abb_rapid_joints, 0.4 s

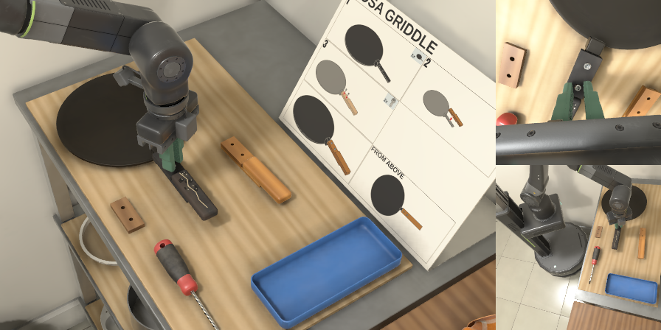R joints 30 39 82 0 60 -122, 472 -318 67, 0 0 -100, 100 3 0, 14. Torso joints 418. Camera -215 -880 996, 58 35 -73, 52 -86 0
MoveAbsJ [30.5,38.5,81.7,0.1,59.8,-122.1], vmax, fine, tool0;
g_MoveTo 13.7;
Set_torso [417.5];

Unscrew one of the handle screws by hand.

MoveAbsJ [30.5,38.3,81.6,0.2,60.0,-77.9], vmax, fine, tool0;
